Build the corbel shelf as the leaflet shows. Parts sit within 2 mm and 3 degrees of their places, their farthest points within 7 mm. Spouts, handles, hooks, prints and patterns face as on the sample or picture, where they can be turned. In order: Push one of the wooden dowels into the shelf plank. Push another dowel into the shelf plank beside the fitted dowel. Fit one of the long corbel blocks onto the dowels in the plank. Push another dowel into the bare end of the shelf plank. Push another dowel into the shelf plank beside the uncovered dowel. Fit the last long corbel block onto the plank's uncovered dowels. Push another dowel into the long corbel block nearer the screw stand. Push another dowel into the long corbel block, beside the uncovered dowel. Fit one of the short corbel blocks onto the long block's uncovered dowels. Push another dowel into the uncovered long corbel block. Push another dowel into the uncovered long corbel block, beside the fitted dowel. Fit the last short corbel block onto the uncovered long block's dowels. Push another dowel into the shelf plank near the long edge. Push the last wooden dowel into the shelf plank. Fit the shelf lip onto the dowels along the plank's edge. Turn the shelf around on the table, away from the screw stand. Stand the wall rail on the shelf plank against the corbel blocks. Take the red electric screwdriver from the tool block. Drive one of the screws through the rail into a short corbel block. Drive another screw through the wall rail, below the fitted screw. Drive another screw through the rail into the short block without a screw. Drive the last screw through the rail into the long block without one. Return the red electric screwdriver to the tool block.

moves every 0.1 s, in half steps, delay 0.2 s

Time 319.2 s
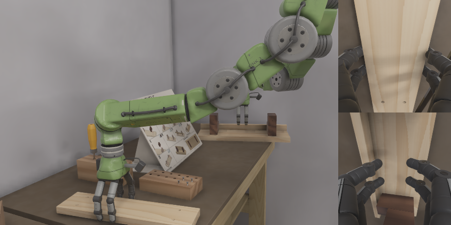C510 R587584634504598518478519404039t518472647i518528646m482528647r482472647e611527550 L459602447500600500468500405092t518554647i518447647m482447647r482554646e533522433

L530436511492508510500
L549436523485512516500
L564438533481518521500
L574442541482524525500
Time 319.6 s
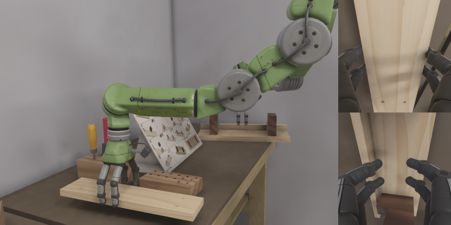C510 R587584634504598518478519404039t518472647i518528646m482528647r482472647e611527550 L463591448494600496465494407092t518554647i518446647m482446647r482554646e540523433

L573446545481526527500
L565454544485528528500
R500496496 L553462546489530530500
R494494489500498500500 L542474546494532528500
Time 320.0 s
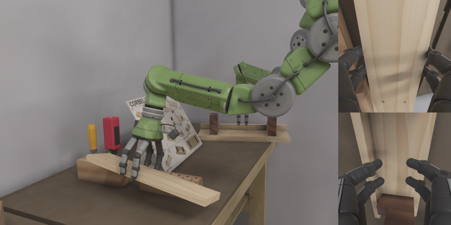C510 R587584634504598518478519404039t518472647i518528646m482528647r482472647e611527550 L478579457472595486452473416092t518554647i518446647m482446647r482554646e561527432

R485488477500494500500 L533480547496534526500
R473480460499490502500 L523484547498534527500
R459470444499486502500 L518484548498534529500
R450462430497484503500 L518480549497532531500
